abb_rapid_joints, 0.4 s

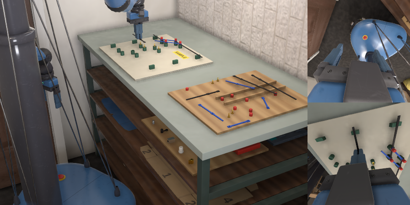R joints -27 42 49 0 -91 -37, 602 53 844, 0 0 -100, 90 -44 0, 4. L joints 0 -37 99 0 -61 0, 150 216 628, 0 0 -100, 0 -100 0, 94. Torso joints 683. Base. Camera -894 -1244 1508, 69 56 -46, 62 -79 -4
T_ROB_R: MoveAbsJ [-27.2,41.8,48.8,0.0,-90.6,-36.8], vmax, fine, tool0;
T_ROB_R: g_MoveTo 4.0;
T_ROB_L: MoveAbsJ [0.2,-37.4,98.8,0.0,-61.4,-0.2], vmax, fine, tool0;
T_ROB_L: g_MoveTo 94.0;
Set_torso [682.9];
Set_base [0.0,0.0,0.0];

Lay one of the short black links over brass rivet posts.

T_ROB_R: MoveAbsJ [-27.4,42.1,47.0,0.0,-89.0,-36.7], vmax, fine, tool0;
T_ROB_R: g_MoveTo 0.5;
Set_base [0.1,0.1,0.0];
